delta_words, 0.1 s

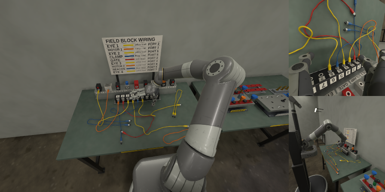R -5 694 582, -48 87 -15, -88 -48 -1, 142, tips 0 -84 177, 30 124 157, 0 81 178, -30 124 157. Base. Head -8 47. Camera 815, 0 73 68, 100 0 0

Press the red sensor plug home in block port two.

R left 33 up 12 near 3 tipaway 2 ccw 3 tipright 5 close 17t500509499i500501500m500489500r500500500
